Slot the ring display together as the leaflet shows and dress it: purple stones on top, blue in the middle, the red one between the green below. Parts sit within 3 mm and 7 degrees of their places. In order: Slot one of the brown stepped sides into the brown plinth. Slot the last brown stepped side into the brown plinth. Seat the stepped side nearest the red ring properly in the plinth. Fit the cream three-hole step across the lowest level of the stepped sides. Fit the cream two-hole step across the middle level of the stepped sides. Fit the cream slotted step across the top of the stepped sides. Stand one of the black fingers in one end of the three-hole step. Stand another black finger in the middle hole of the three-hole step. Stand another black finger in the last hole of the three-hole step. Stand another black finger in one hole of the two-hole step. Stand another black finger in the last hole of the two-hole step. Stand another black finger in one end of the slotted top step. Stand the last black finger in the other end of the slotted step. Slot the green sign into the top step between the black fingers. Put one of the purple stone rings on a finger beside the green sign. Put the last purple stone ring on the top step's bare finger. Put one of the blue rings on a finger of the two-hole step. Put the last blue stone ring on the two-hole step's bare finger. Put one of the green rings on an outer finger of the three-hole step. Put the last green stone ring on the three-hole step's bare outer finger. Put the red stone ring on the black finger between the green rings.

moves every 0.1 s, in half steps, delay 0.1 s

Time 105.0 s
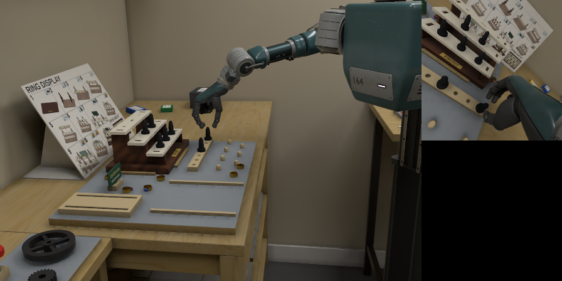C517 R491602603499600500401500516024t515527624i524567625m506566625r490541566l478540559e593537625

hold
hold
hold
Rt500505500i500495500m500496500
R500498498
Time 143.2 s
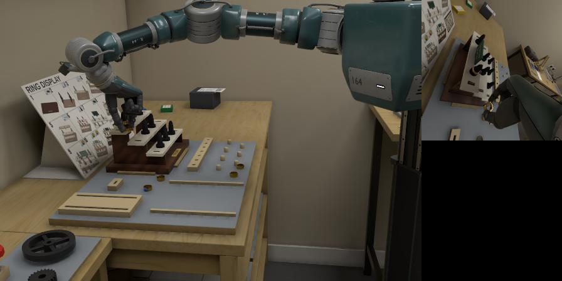C517 R439579539511599492556501583008t515530624i515562625m506544567r490541560l478541554e493516556

R499458611500522500500e514474539
R499464613502522500500e513484533
R501470616502520500500e506490523
R500476618502520500500e503502517
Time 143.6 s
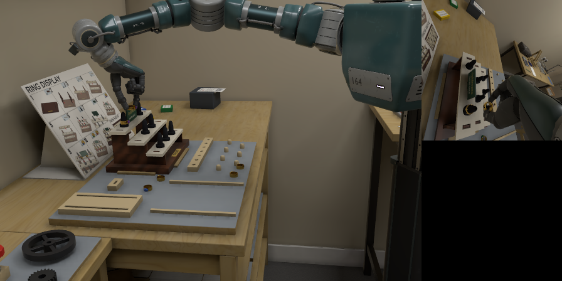C517 R438571562510599490568501574008t515530624i515562625m506544567r490541560l478541554e496509565

R500486618500520500500e497518504
R501500604500518500500e489538492
R501516579502514500500
R504520547502508500500
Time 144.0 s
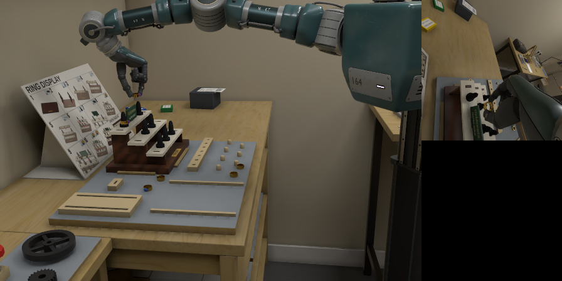C517 R438568585509599488577501563008t515530624i515562625m506544567r490541560l478541554e496511568

R507514521502504502500
hold
Rt501507499
hold
